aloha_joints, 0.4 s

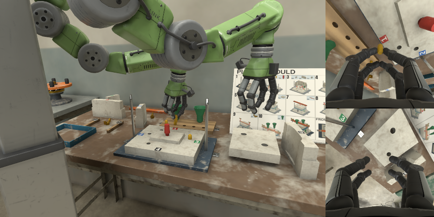R joints 6 -19 67 61 127 139 131, 473 -238 184, 0 0 -100, 98 -18 0, 43, tips 18 -30 147, 18 30 146, -18 29 147, -18 -29 147. L joints -28 -24 58 63 35 -128 72, 400 78 101, 0 21 -98, -100 2 0, 9, tips 18 13 146, 18 -12 147, -18 -6 146, -18 6 146. Torso joints 833. Base. Camera -123 -538 371, 58 76 -29, 79 -61 -4
[-0.496, -0.424, 1.016, 1.099, 0.609, -2.242, 1.251, 0.07, 0.018, 0.013, 0.146, 0.018, -0.012, 0.147, -0.018, -0.006, 0.146, -0.018, 0.006, 0.146, 0.101, -0.335, 1.161, 1.070, 2.209, 2.433, 2.289, 0.34, 0.018, -0.030, 0.147, 0.018, 0.030, 0.146, -0.018, 0.029, 0.147, -0.018, -0.029, 0.147, 0.833, 0.000, 0.000, 0.000]

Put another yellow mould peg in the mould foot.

[-0.568, -0.568, 0.991, 1.329, 0.549, -2.183, 0.712, 0.00, 0.018, 0.007, 0.144, 0.018, -0.003, 0.144, -0.018, 0.001, 0.143, -0.018, -0.001, 0.143, 0.101, -0.333, 1.160, 1.070, 2.209, 2.432, 2.289, 0.34, 0.018, -0.030, 0.147, 0.018, 0.030, 0.146, -0.018, 0.029, 0.147, -0.018, -0.029, 0.147, 0.833, 0.000, 0.000, 0.000]
